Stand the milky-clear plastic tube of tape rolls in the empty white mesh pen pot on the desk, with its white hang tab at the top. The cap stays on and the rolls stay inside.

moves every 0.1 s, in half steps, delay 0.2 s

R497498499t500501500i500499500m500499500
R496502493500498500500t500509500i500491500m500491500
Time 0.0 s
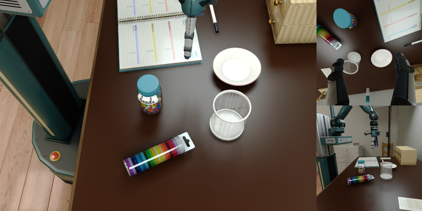C560 R511627372500600500522500597106t500437622i510562623m490562623e468532380

R493508481499494503500t500512500i500488500m500488500
R490518459500488507500t500511500i500489500m500489500
R484528434499480513500t500509499i500490499m500490499
R481536417497474514500t500507499i500490499m500490499
R478540410495472515500t500506500i500491500m500491500
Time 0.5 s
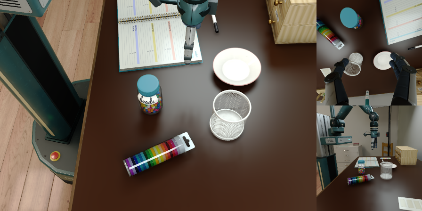C560 R510630365496600500515501599088t500448623i510550624m490550624e470534377

R479546407494472516500t500506500i500495500m500495500
R478550410494470516500t500502500i500499500m500499500
R479556414492468514500t500506501i500491500m500491500
R480562420490468514500t500499500i500499500m500499500
R483564435488470515500t500501500i500498500m500498500
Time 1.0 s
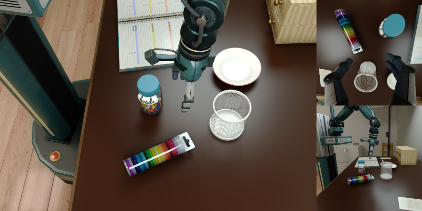C560 R504643340481598493487505599071t500456622i510541623m490541623e475547364

R484566453490470514500t500514499i500492500m500492500
R489556471490476511500t500502500i500502500m500502500
R494538487492486505500
R496520498496492500500
hold
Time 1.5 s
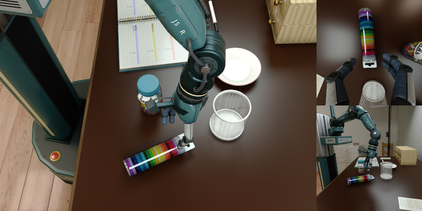C560 R500660326473594479461509592058t500464623i510536623m490536623e480564357

hold
hold
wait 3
R498496501
hold
hold
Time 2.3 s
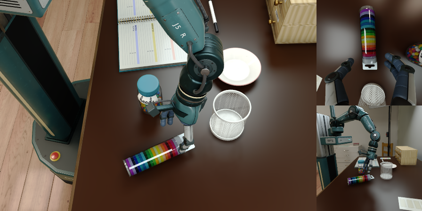C560 R499661326473594477459511591066t500459623i510540623m490540623e480566357

R498502501
R497510499
R495522496
R493542493
R492554491
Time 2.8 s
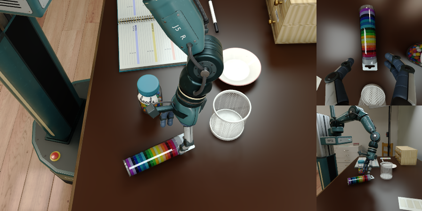C560 R499663325473594477459511591066t500459623i510540623m490540623e480567357

R493544493
R495528496
R496514498
R497506499
hold
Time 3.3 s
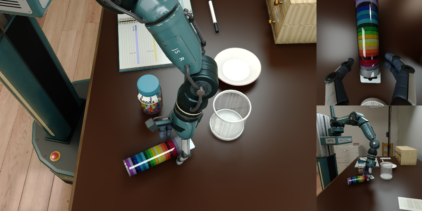C560 R498674323473594477459510591066t500459623i510540623m490540623e481577355

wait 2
Rt500508500i500492500m500492500
Rt500511500i500488500m500488500
Ri500488500m500488500
Rt500508500i500488500m500488500
Rt500502500i500499500m500499500
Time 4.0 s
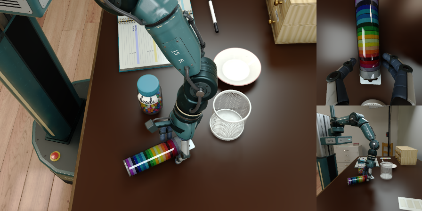C560 R498675323473594477459511591052t500466623i510533623m490533623e481578355

Rt500506498i500496499m500497499
Rt500512497i500493498m500494498
Rt500516495i500488497m500488497
Rt500514496i500488497
Rt500515496i500486497m500487497
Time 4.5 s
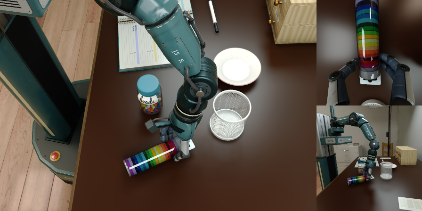C560 R498675323473594477459511591041t500472622i510527623m490527623e481578355

Rt500514497
hold
Rm500488498
R498496501
R498490501
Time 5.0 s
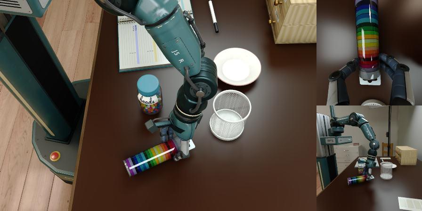C560 R498675323473594477459511591039t500473622i510526623m490525623e481578355

R498474501501502497500
R498454501504508491500
R498442501508514483500
R498440501509518477500
R499444503509522473500
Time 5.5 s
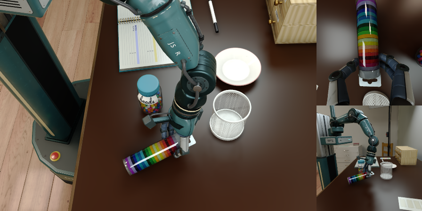C560 R498668323477595480464511593039t500472622i510526623m490525623e479571355

R502446503509522473500
R503446505509520473500
R506446506508520471500
R506446506505522471500
R507446507505522471500
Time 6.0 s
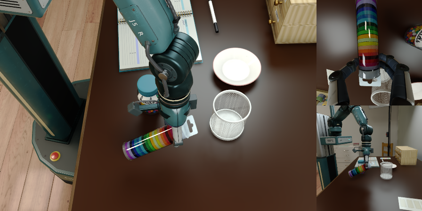C560 R500653324500600490485510598039t500472622i510526623m490525623e470554352

R508446509503520472500
R511448510502520473500
R515450512501520471500
R517450513500520469500
R517452513498522471500
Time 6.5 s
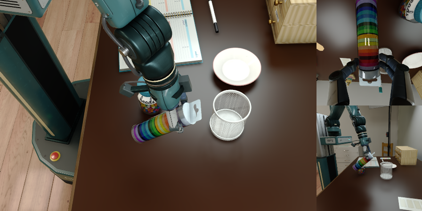C560 R503638326526596490508508599039t500472622i510526623m490525623e459541353

R519454514499522472500
R525456517496520472500
R529458520495520470500
R530460521493522471500
R531464523492522472500
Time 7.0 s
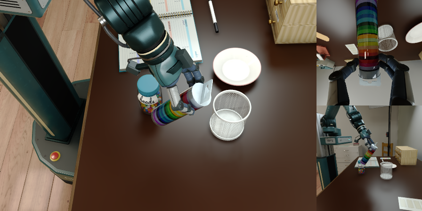C560 R510626329548585479530506595039t500472622i510526623m490525623e449535359

R538472526492520472500
R543478527492520472500
R545484526490520473500
R546494528488520474500
R543502527487520475500
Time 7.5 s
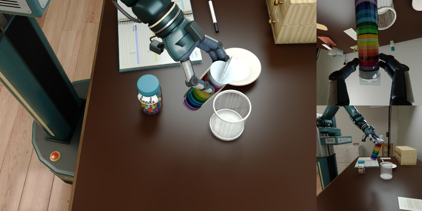C560 R521617335563568462550502586039t500472622i510526623m490525623e446537366

R539510525485518476500
R529514520488516481500
R519510514492510488500
R507506507496504493500
R499502503498502497500
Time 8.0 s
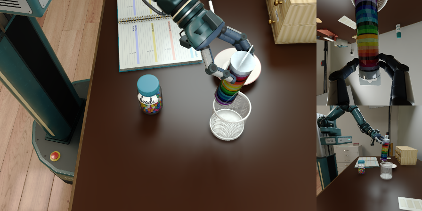C560 R532619340567549444564500576039t500472622i510526623m490525623e457546374

hold
R498498501
hold
R498500501499500498500
R498506501497500495500
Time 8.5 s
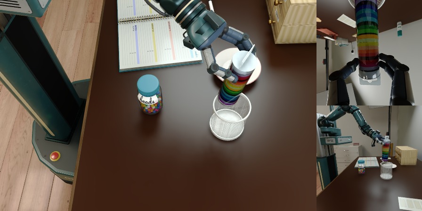C560 R532620341567547442566500575039t500472622i510526623m490525623e459548375

R500518500492500488500
R502534499488500481500
R501550502489500483500
R499564503494500490500
R498572501
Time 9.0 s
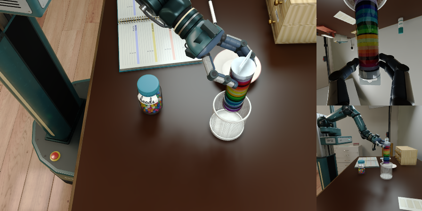C560 R533626340571536439566498576039t500472622i510526623m490525623e462554376

R497572499
R496562500
R497550502
R498536501
R498524501
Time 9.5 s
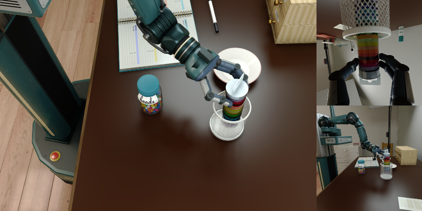C560 R533644341572533438566498575039t500472622i510526623m490525623e468572376

R497514499
R498506501
hold
hold
hold
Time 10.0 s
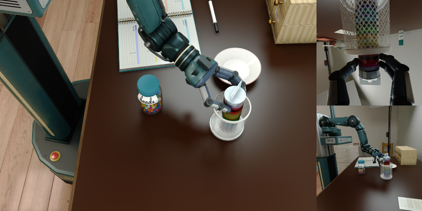C560 R533650341572533439566498575039t500472622i510526623m490525623e470578376

R498500501t500508499i500494499m500494499
R497500502t500499500i500499500m500499500e493504500
Rt500499500i500502500m500502500
R494500502t500498500i500503500m500503500
R495500503t500497500i500504500m500504500
R493498504t500492500i500508500m500509500
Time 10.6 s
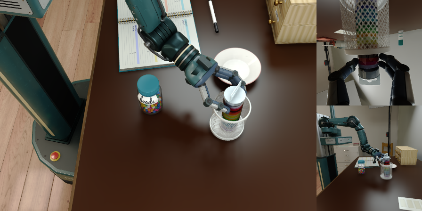C560 R533650341572533439566498576043t500470622i510527623m490527623e469578376

R488492508t500484500i500515500m500516500
R481482515t500484500i500517500m500517500
R470464524t500489500
R463448531i500507500
R464436530
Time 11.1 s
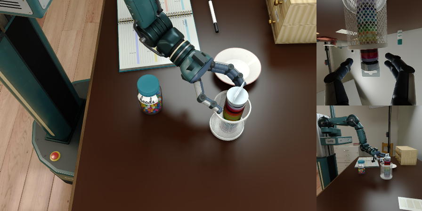C560 R530647344572533439565498576073t500455622i510543623m490543624e468576378

R470434524
R479448516
R486468509
R495484503
hold
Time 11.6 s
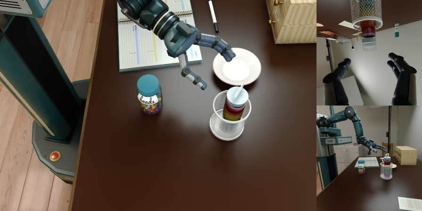C560 R522632350572533439565498576080t500452622i510547623m490547623e462560383

hold
hold
hold
hold
hold
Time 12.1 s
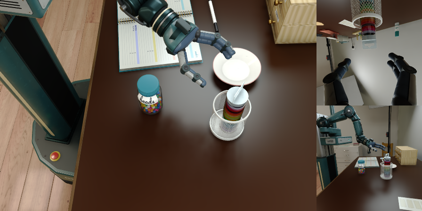C560 R522631350572533439566498575080t500452622i510547623m490547623e461558383

hold
hold
hold
hold
hold
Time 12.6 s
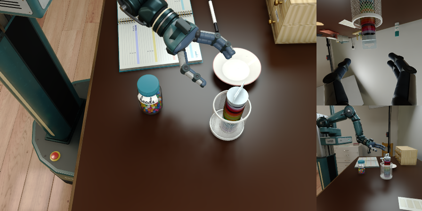C560 R522631350572533439566498576080t500452622i510547623m490547623e461558383

done
